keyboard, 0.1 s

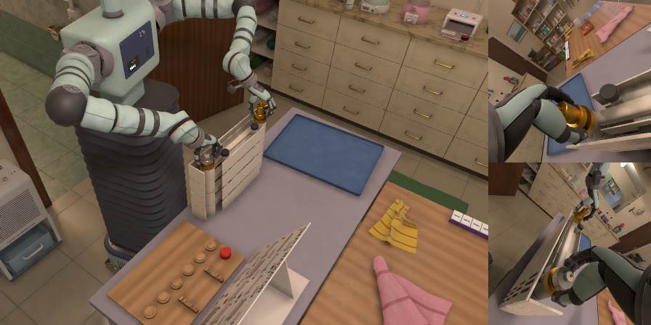R -82 864 914, 0 100 -1, 76 1 65, 48, tips 13 9 104, 20 69 105, 5 69 106. L 93 865 1160, 0 100 0, -98 0 19, 48, tips 13 -9 104, 20 -69 105, 6 -70 105. Base. Camera 1968, 3 69 72, 100 -4 0

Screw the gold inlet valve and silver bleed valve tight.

R> r1 q9 L> w1 q4
